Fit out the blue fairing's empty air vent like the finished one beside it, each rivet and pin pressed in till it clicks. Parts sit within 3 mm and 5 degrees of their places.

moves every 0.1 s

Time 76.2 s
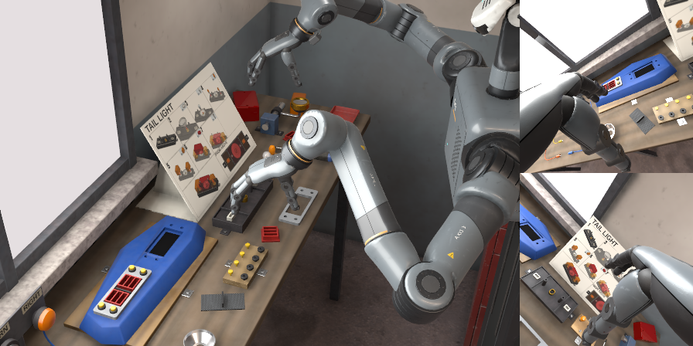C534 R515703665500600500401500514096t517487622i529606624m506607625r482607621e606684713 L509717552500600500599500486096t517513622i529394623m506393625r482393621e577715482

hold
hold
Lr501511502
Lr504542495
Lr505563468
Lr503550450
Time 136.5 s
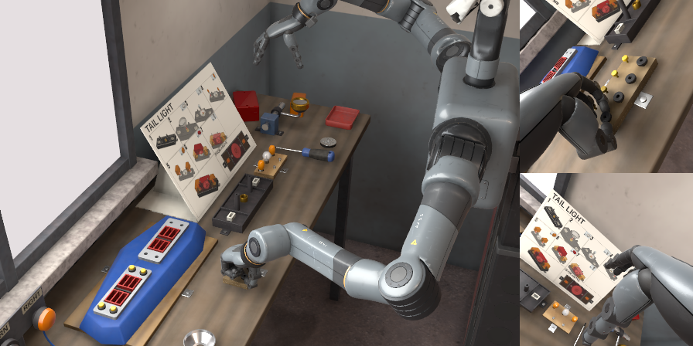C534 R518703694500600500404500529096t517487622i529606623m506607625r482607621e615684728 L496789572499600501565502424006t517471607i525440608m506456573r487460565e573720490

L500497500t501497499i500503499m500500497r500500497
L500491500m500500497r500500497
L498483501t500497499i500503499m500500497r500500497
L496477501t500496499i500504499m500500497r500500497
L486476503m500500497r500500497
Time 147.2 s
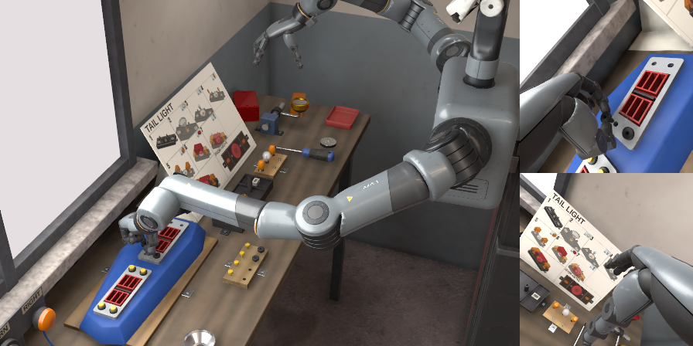C534 R518703694500600500404500529096t517487622i529606623m506607625r482607621e615684728 L436773583497600503564504423005t517469607i525441609m506455565r487458558e535716533

L500503499
L500504498
L500505499
L500505500
L500504500
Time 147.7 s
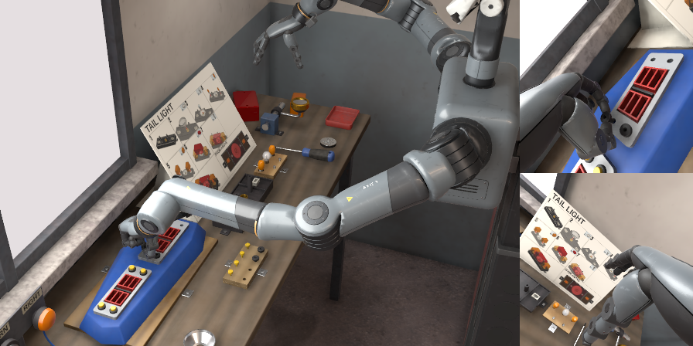C534 R518703694500600500404500529096t517487622i529606623m506607625r482607621e615684728 L436775582497600503564504423005t517469607i525441609m506455565r487458558e535717533

L501503500
L501503500
L500502500
L500502500
L500503500
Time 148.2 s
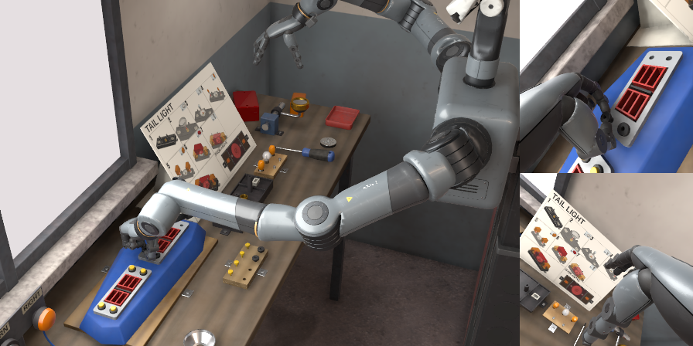C534 R518703694500600500404500529096t517487622i529606623m506607625r482607621e615684728 L436777582497600503564505423005t517469607i525441609m506455565r487458558e535717534

L500503501
L500503501
hold
hold
Li500503499
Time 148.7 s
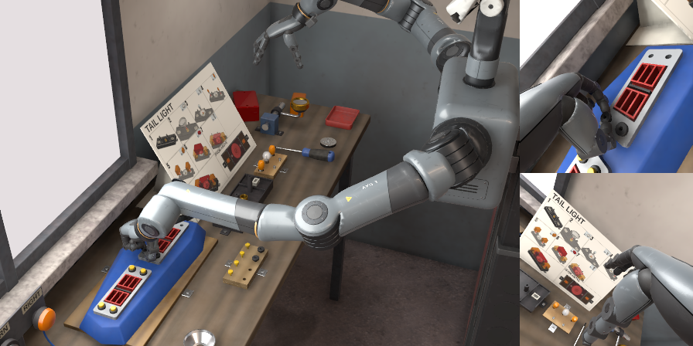C534 R518703694500600500404500529096t517487622i529606623m506607625r482607621e615684728 L436778583497600503564505423005t517469607i525441609m506455565r487458558e535717535

Lt501498500i500501500
Lt500501500i500500499
Li500499500
Lt500502500i500498500
Lt500502500i500498500
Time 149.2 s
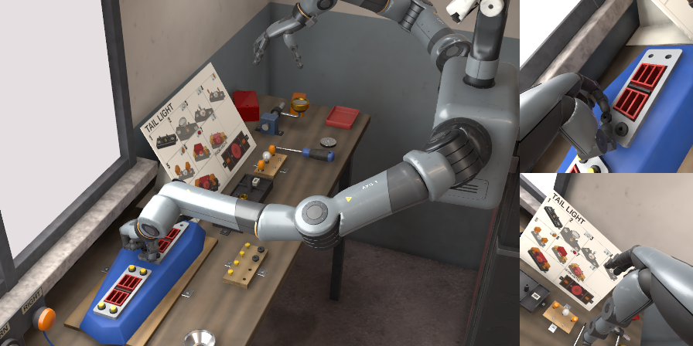C534 R518703694500600500404500529096t517487622i529606623m506607625r482607621e615684728 L436778583497600503564504423008t517471608i525439609m506455565r487458558e535717535

Lt500504500i500496500
Li500495500m500501504r500501504
Lt500501500m500500506r500502506
Lm500500506r500502506
Li500499500m500500505r500501505
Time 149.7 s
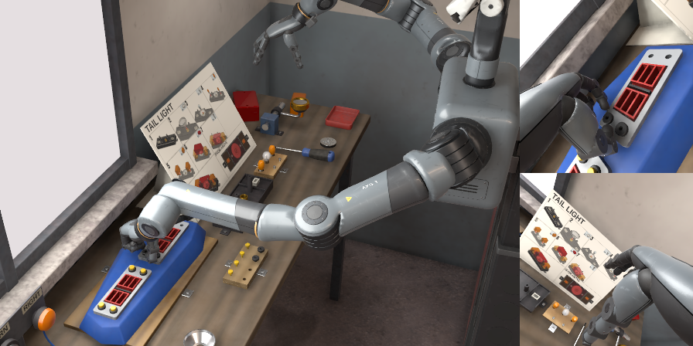C534 R518703694500600500404500529096t517487622i529606623m506607625r482607621e615684728 L436778583497600503564504423013t517474607i526434609m506456571r487460564e535717535

L500494500t501500500m500501504r500500503
L501487500
L508485500
L519488501e510500470
L533493502
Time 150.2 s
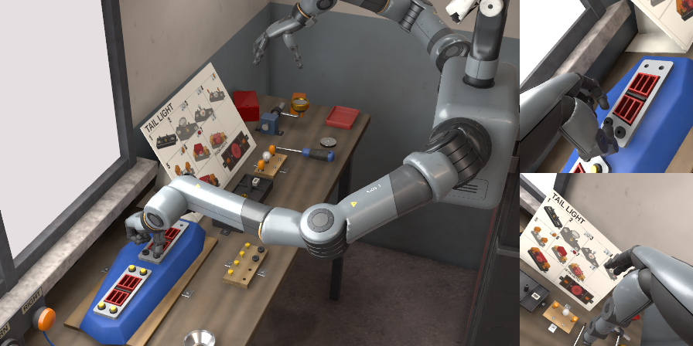C534 R518703694500600500404500529096t517487622i529606623m506607625r482607621e615684728 L442772583497600503564504423013t518474607i526434609m506457574r487460566e537717527

L545498504500500499500
L552501505
L553501506499500499500
L552503506
L551505506
